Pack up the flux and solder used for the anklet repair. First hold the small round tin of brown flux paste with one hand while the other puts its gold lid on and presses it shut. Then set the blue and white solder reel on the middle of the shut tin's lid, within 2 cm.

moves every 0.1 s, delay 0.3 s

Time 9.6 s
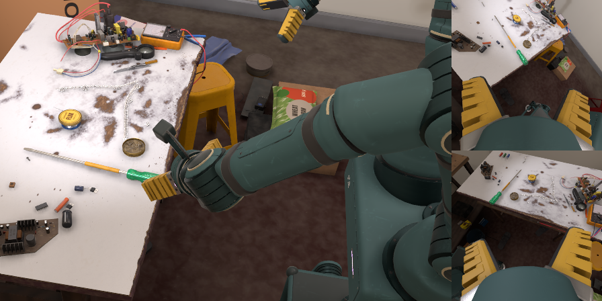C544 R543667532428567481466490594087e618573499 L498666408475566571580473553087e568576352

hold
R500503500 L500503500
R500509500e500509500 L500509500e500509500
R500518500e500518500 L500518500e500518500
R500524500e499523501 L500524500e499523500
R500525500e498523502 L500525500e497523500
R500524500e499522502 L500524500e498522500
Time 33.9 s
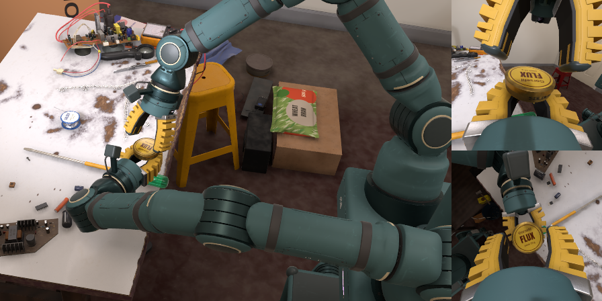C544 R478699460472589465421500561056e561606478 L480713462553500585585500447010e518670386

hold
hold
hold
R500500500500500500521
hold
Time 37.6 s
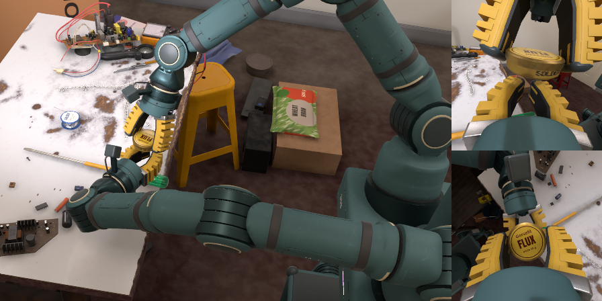C544 R478698459473590465420500561054e560606478 L480713462553500585585500447010e518670386

R492502526500518500500 L498500491
R492502525500518501500 L500500497
R492502525500518501500
R492502526501517500500
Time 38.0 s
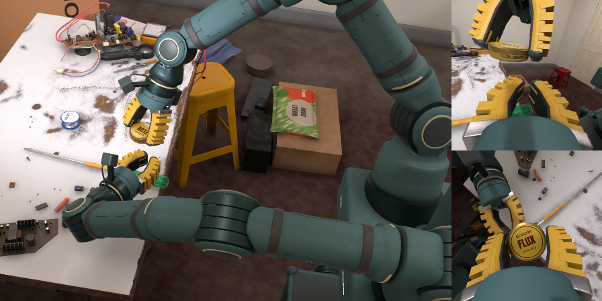C544 R475699466468590469431500572054e560606478 L479713456553500585585500447010e518669382

R492502525501517500500
R492505525500518500500
R492513525500518500500
R492524524500516500500
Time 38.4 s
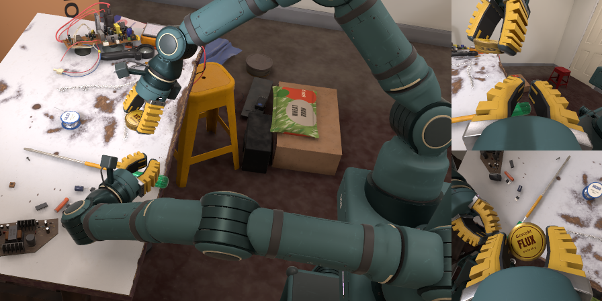C544 R471700478460589480455500589054e559607477 L479713454553500585585500447010e518668381

R495537517500512500500
R497545509500507501500
R499550503
R500548501
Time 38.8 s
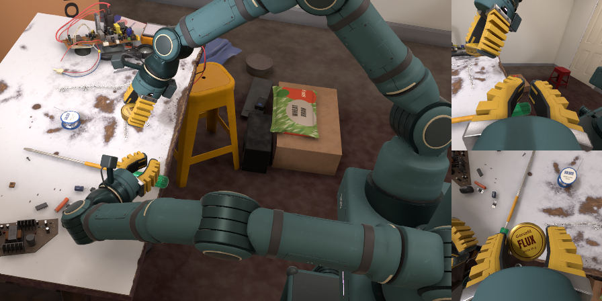C544 R467706488457590490479500598054e554611476 L479713454553500585585500447010e518668381

R501537500
R501527500
R500517500
R500513500500500499517
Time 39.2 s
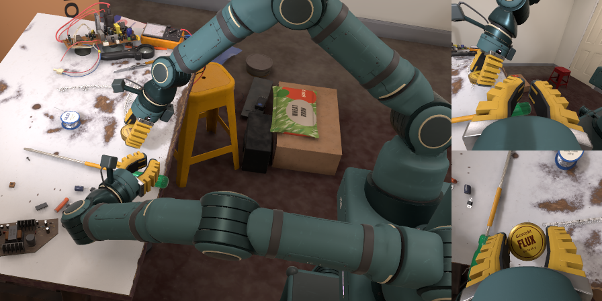C544 R466726491455589493485500599054e547622480 L479713454553500585585500447010e518668381

R500507499
hold
hold
hold
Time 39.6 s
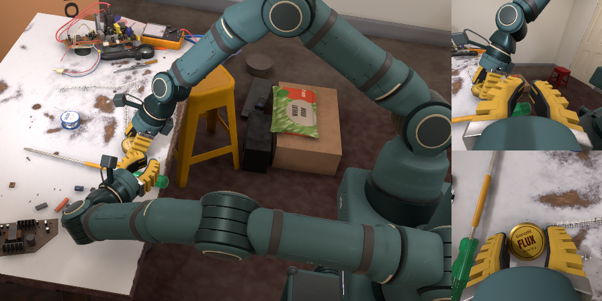C544 R467735491456589493485500599054e544628483 L479713454553500585585500447010e518668381

R500500500
R501497500
R503485501
R504471502500500501500
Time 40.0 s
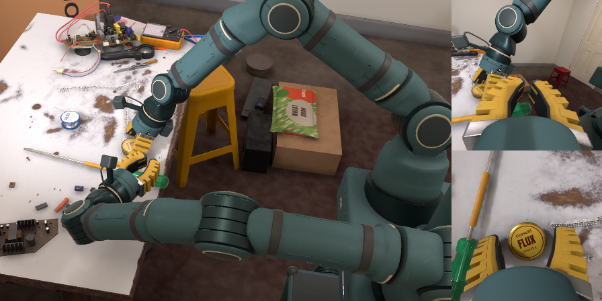C544 R467735491456590493485500599070e543629483 L479713454553500585585500447010e518668381

R497461506500502502500
R486459512500505503506
R469472517500508504500
R456486522501511506500e484520493
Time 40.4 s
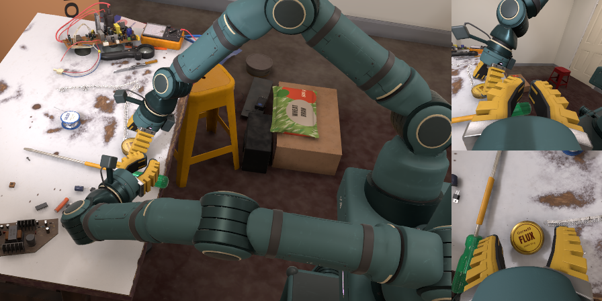C544 R468729491456589493485500599070e546624482 L479713454553500585585500447010e518668381

R449496525501512507500e479532495
R449498526500512507500
R450500524500511507500
R452503522501510507500
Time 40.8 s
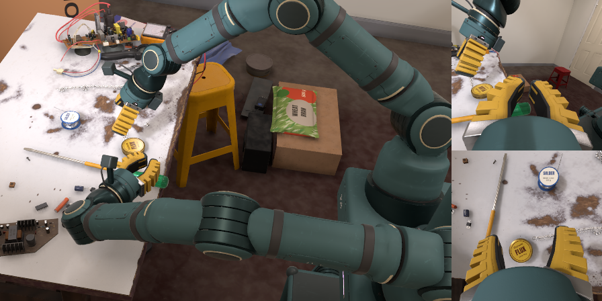C544 R456717497450586498496499600076e545624478 L479713454553500585585500447010e518668381

R464512516501507505500
R477518510500504504500
R489514505
R496506502500501501500
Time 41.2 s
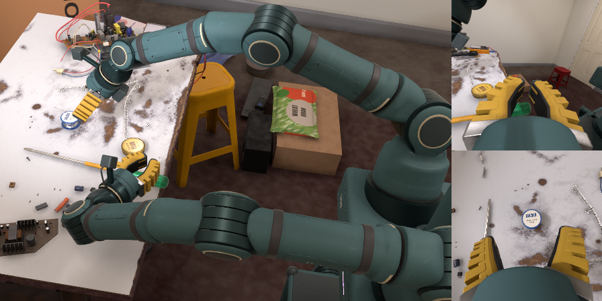C544 R434716507442581507512500599077e535644476 L479713454553500585585500447010e518668381

hold
R500500500
hold
hold
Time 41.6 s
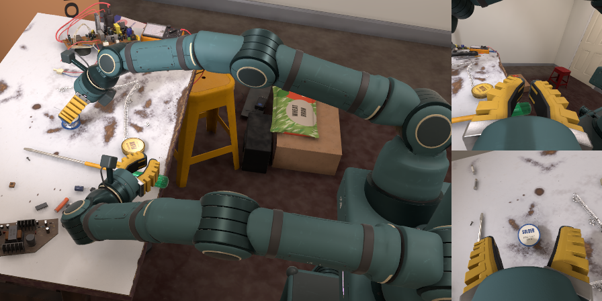C544 R428722510440580509516500599077e532655477 L479713454553500585585500447010e518668381

hold
L500501500
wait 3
R495509502
R491519503501500500500
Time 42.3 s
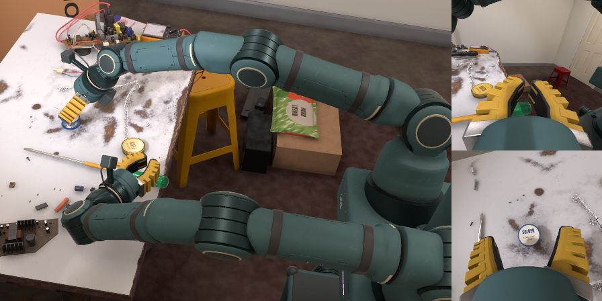C544 R428722510440579510516500599077e532655477 L479713454553500585585500447010e518669381

R492524502
R493521501
R496517501
R499515501
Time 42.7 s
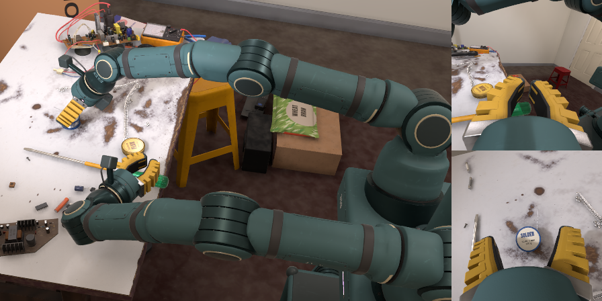C544 R426725510440580510516500599077e531662478 L479713454553500585585500447010e518669381

R499509500
hold
hold
R500500501500500500460
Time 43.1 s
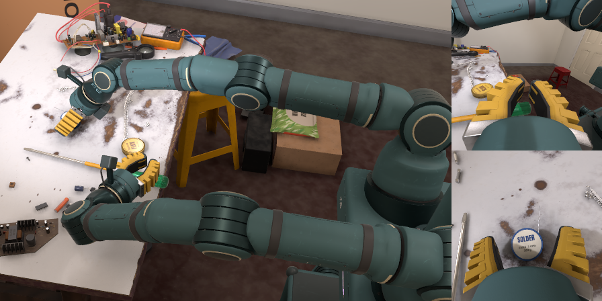C544 R424734511440579510516500599077e531672479 L479713454553500585585500447010e518669381

R500500500500500500460
R501500500500500500460
hold
R500499500500500500463
hold
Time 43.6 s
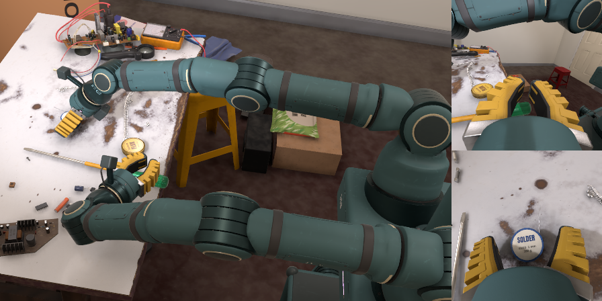C544 R424734511440579510516500599077e531674480 L479713454553500585585500447010e518669381

hold
hold
R500498500
R501487500
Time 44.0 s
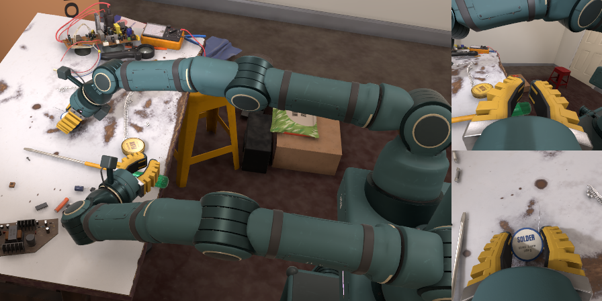C544 R424734511440579510516500599042e531673480 L479713454553500585585500447010e518669381

R502473499
R510464495
R519464491
R527472487
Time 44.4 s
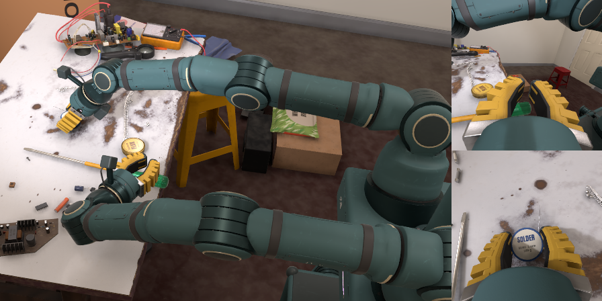C544 R424732511440579510516499599042e531671479 L479713454553500585585500447010e518669381

R535484484500499500500
R542493482
R546497481500498499500
R548499479
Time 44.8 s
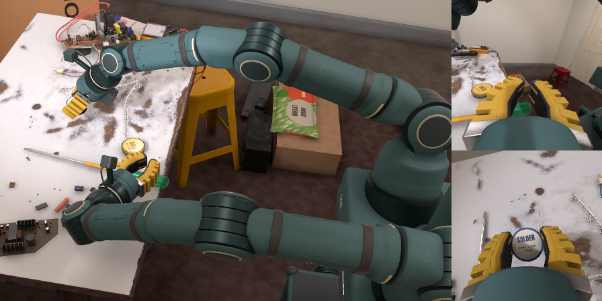C544 R431718508440579510516500599042e534647475 L479713454553500585585500447010e518669381

R548500478500498499500
R548502479
R547504480499499499500
R543507482499499500500
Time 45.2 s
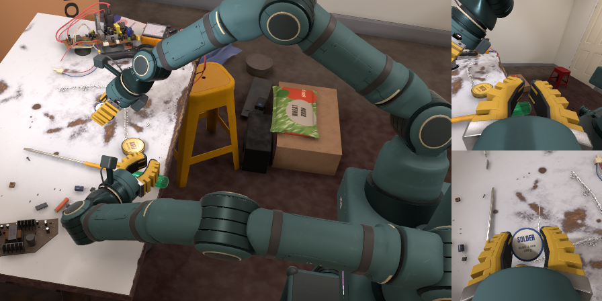C544 R451716500439579509514499599042e544625477 L479713454553500585585500447010e518669381

R529514488500499500490
R516517494
R505511498
R502503500
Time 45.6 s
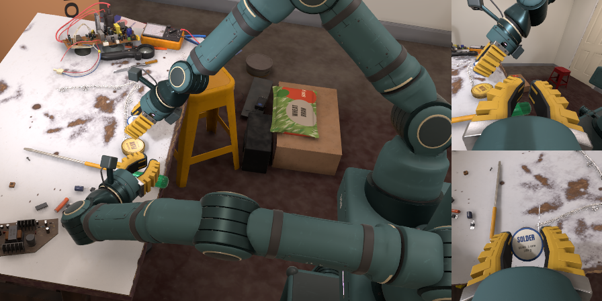C544 R470718491439579508512500599042e554614485 L479713454553500585585500447010e518669381

hold
R500500500
hold
hold
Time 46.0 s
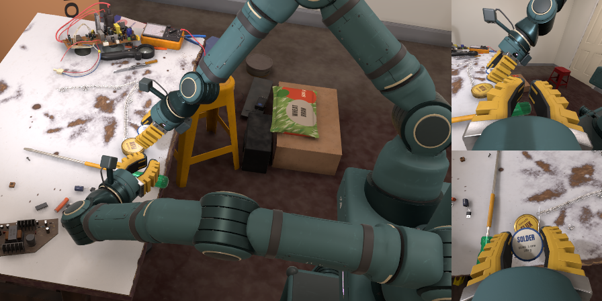C544 R475722490439579508512499599042e555616489 L479713454553500585585500447010e518669381

hold
R489504501
R479509502
R479513502
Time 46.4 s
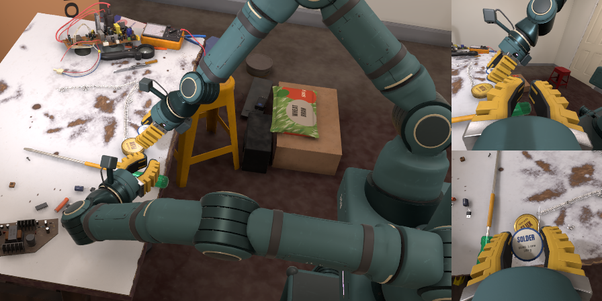C544 R475722490439579508512499599042e555616489 L479713454553500585585500447010e518669381

R485514502
R493513501
R497512500
R499507500
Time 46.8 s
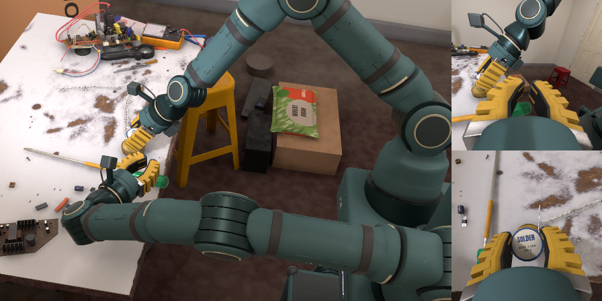C544 R468726490440579508512499599042e550621487 L479713454553500585585500447010e518669381

hold
hold
R500501500500499500523
hold
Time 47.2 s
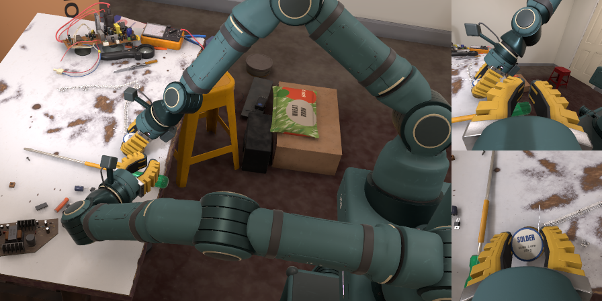C544 R466730491439579508512499599042e548625488 L479713454553500585585500447010e518669381

hold
hold
hold
hold
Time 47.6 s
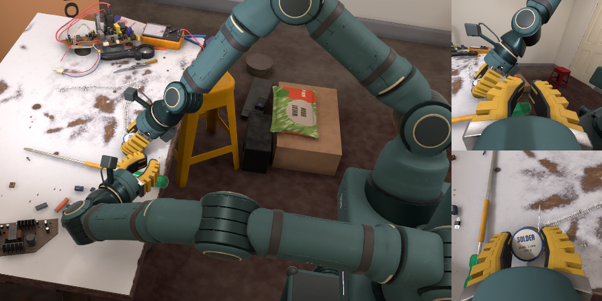C544 R466730491439579507511499599051e548625489 L479713454553500585585500447010e518669381

R501498500
R504487500
R508474499
R515463497
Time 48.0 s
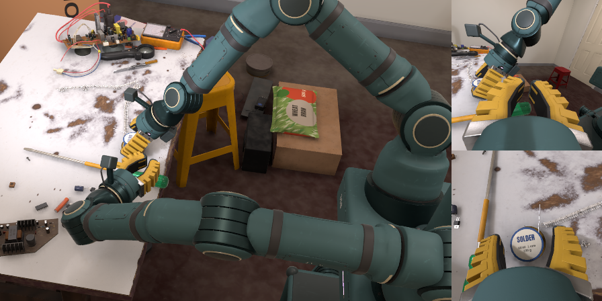C544 R466730491439579507511499599067e548625489 L479713454553500585585500447010e518669381

R521458497
R526457497
R528459496
R525468497
